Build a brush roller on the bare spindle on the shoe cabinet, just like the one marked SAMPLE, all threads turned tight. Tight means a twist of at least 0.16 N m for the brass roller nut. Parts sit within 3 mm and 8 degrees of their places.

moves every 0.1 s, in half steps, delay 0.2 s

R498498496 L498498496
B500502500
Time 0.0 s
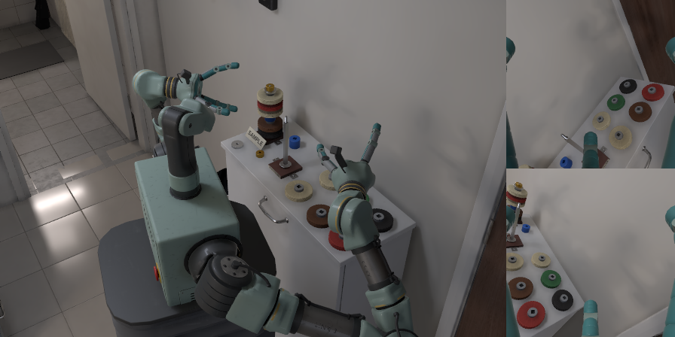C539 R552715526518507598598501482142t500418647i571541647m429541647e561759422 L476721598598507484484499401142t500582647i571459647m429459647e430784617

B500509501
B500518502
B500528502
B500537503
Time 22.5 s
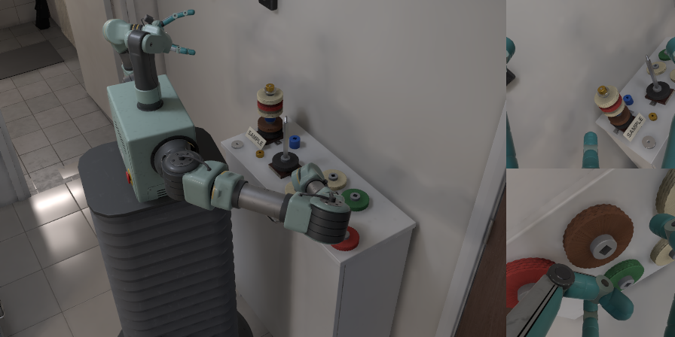C539 R539814576519591538540458581092t500527598i558534647m442534646e532735489 L440721683599507489489499401142t500582647i571459647m429459647e393784699

R497524497t500501502
R499510499
hold
Rt500499498
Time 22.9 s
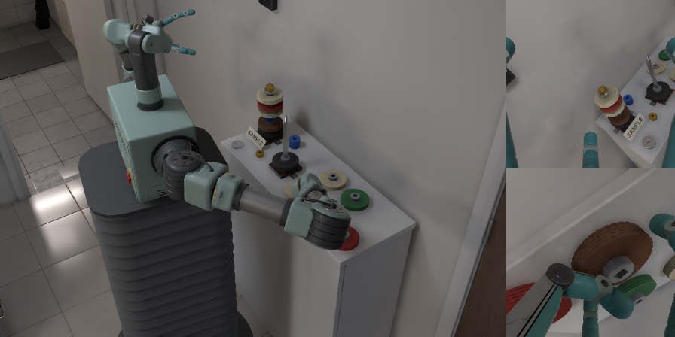C539 R539823576519591538540458581092t500528599i558534647m442534646e532740490 L440721683599507489489499401142t500582647i571459647m429459647e393784699

Rt500499497
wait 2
Ri492495500m508495500
Ri489493501m512493501
Rt500500501i489493500m512493500
Ri493496500m507496500
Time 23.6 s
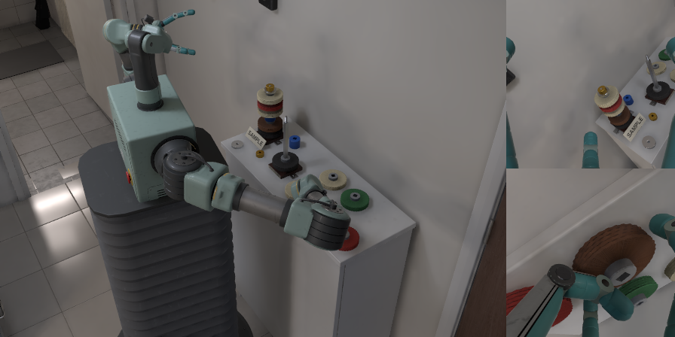C539 R539824576519591538540458581090t500527597i557533647m443533646e532741490 L440721683599507489489499401142t500582647i571459647m429459647e393784699

Ri491495499m508496500
Rt500500501i488495499m512496499
Rt500501502i485495499m516495499
Ri482496499m519496499
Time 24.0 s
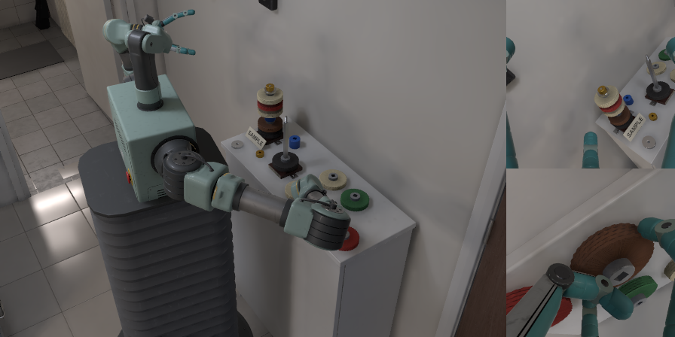C539 R539824576519591538540458581078t500527598i550528647m450527647e532741490 L440721683599507489489499401142t500582647i571459647m429459647e393784699

Rt500501502i479497498m521497498
Rt500500502i478499498m522499498
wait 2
R496472504500502500500
R493442510500504500500
R491406522500508500500
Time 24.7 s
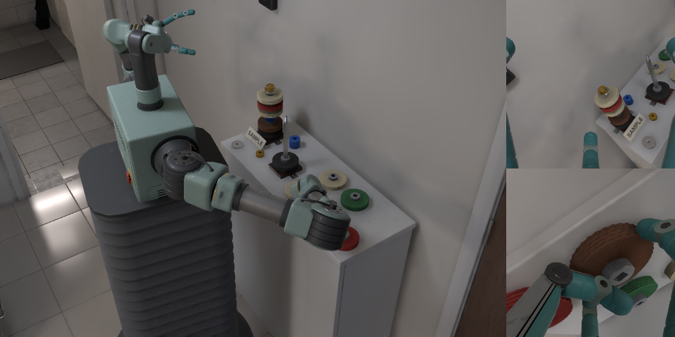C539 R539824576519591538540458581077t500528602i549527646m451527646e532741490 L440721683599507489489499401142t500582647i571459647m429459647e393784699

R486386530500510500500
R481376539500510500500
R477374546500510500500
R473378557500510500500
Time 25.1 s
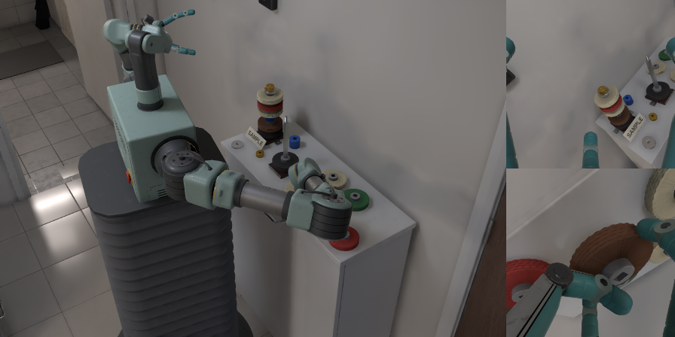C539 R538809580520591537544458579077t500528602i549527646m451527646e533734491 L440721683599507489489499401142t500582647i571459647m429459647e393784699

R471384565500510500500
R467392575500510500500
R462400584500508500500
R458412591500508500500
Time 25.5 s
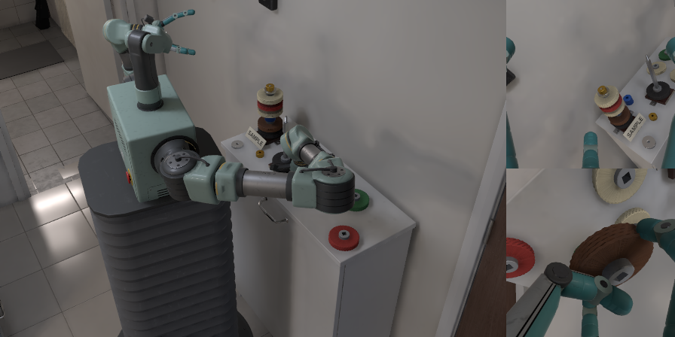C539 R533789589523591536548458577077t500528602i549527646m451527646e536721500 L440721683599507489489499401142t500582647i571459647m429459647e393784699

R454420599500508500500
R451430604
R452436610503508500500
R450446612503508500500
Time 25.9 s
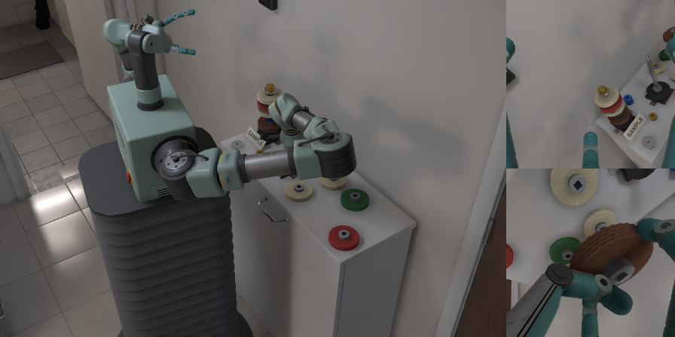C539 R527775605524591534552458574077t500528602i549527646m451527646e537710518 L440721683599507489489499401142t500582647i571459647m429459647e393784699

R450454614503512500500
R450468612500512500500
R453480606500514500500
R462496584500514500500
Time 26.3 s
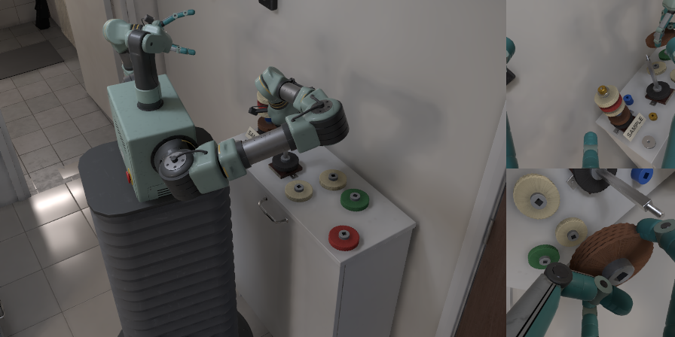C539 R519767624526591534556458571077t500528602i549527646m451527646e534703539 L440721683599507489489499401142t500582647i571459647m429459647e393784700

R472506561501514499500
R485508532
hold
hold
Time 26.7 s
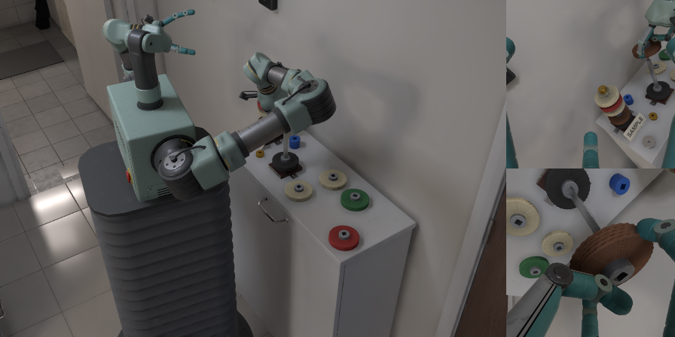C539 R513766638529591531562458567077t500528602i549527646m451527646e529700557 L440721683599507489489499401142t500582647i571459647m429459647e393784700

R498498496
hold
hold
R497500497
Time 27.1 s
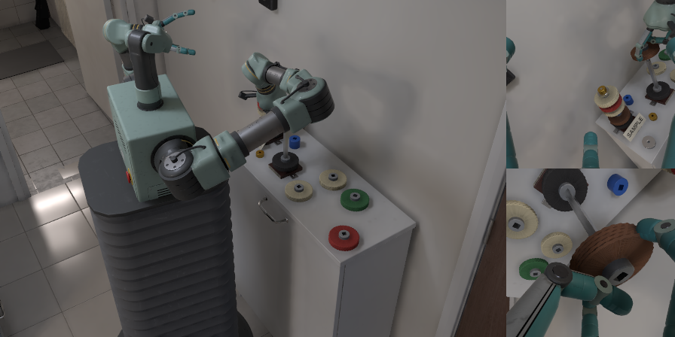C539 R512767639529591531562458566077t500528602i549527646m451527646e528701560 L440721683599507489489499401142t500582647i571459647m429459647e393784700

R497504497500504500500
R497508497
R498510496
R498512496
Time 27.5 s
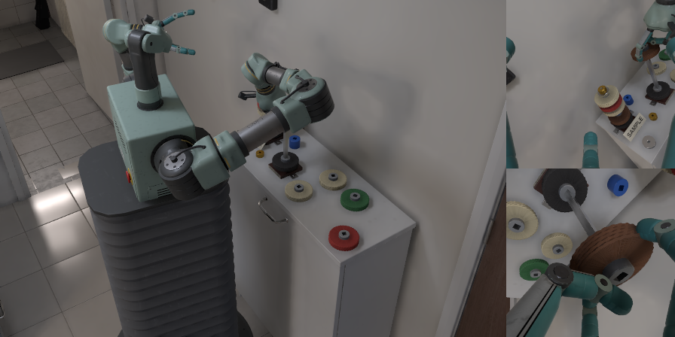C539 R512767639529591530563458565077t500528602i549527646m451527646e528701560 L440721683599507489489499401142t500582647i571459647m429459647e393784700

R498512496
R498512496
R497510497
R497510497
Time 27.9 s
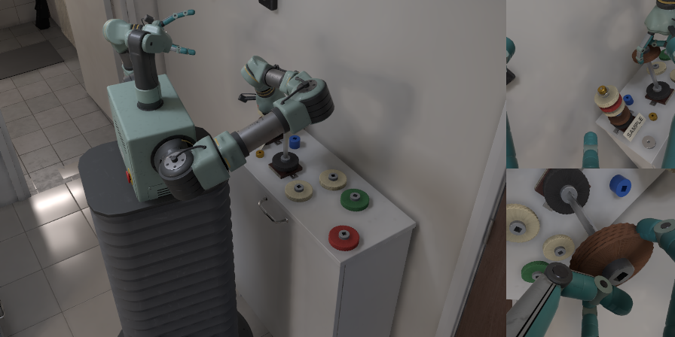C539 R512770639530591530563458565077t500528602i549527646m451527646e528702561 L440721683599507489489499401142t500582647i571459647m429459647e393784700

R497512497
R498512496
R500512497
R500512497
